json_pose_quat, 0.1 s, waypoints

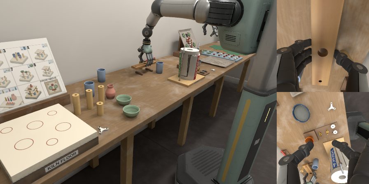R 505 -280 302, 1 1 -100, -100 0 -1, 42, tips 0 -31 145, 23 102 130, 0 29 146, -23 98 134. L 667 199 76, 0 1 -100, 97 25 0, 44, tips 0 31 144, 23 -31 146, 0 -31 146, -23 -30 147. Base. Camera -524 1062 536, 74 -51 -44, -54 -84 5
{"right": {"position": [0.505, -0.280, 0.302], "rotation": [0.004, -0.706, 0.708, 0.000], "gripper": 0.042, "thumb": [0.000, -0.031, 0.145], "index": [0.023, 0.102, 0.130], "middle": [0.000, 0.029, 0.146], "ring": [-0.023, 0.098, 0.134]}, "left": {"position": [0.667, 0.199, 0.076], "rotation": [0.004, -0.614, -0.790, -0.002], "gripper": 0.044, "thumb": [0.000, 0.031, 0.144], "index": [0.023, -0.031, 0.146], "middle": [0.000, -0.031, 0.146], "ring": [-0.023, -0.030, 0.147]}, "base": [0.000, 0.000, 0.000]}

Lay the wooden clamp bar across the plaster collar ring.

{"right": {"position": [0.504, -0.281, 0.302], "rotation": [0.008, -0.706, 0.708, -0.005], "gripper": 0.041, "index": [0.023, 0.103, 0.129], "middle": [0.000, 0.029, 0.147], "ring": [-0.023, 0.102, 0.129]}, "left": {"position": [0.657, 0.193, 0.124], "rotation": [0.005, -0.614, -0.790, -0.001], "gripper": 0.029, "thumb": [0.000, 0.005, 0.136], "index": [0.023, -0.015, 0.143], "middle": [0.000, -0.015, 0.143], "ring": [-0.023, -0.014, 0.142]}, "base": [0.000, 0.000, -0.001]}
